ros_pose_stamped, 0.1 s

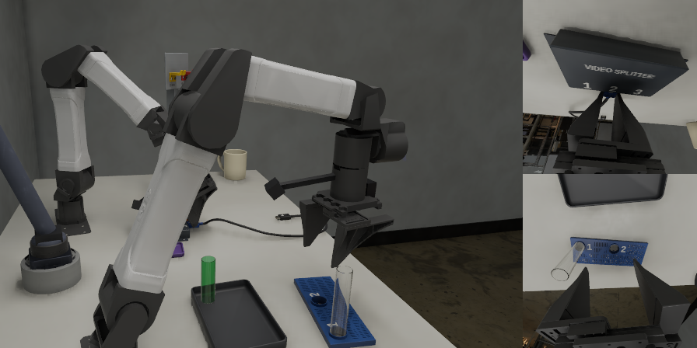R 395 -294 120, 2 3 -100, -1 100 3, 75. L 323 136 21, 48 -5 -87, 19 98 5, 20. Camera -11 -821 432, 46 84 -27, 88 -47 4
right_pose: {position: {x: 0.3950, y: -0.2945, z: 0.1203}, orientation: {x: -0.005, y: 1.000, z: 0.015, w: 0.008}}
right_gripper: {position: 0.0750}
left_pose: {position: {x: 0.3230, y: 0.1357, z: 0.0206}, orientation: {x: 0.098, y: 0.963, z: 0.001, w: 0.251}}
left_gripper: {position: 0.0200}

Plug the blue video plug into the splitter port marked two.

right_pose: {position: {x: 0.3950, y: -0.2944, z: 0.1203}, orientation: {x: -0.005, y: 1.000, z: 0.015, w: 0.008}}
left_pose: {position: {x: 0.3230, y: 0.1358, z: 0.0204}, orientation: {x: 0.097, y: 0.963, z: 0.001, w: 0.250}}
left_gripper: {position: 0.0350}
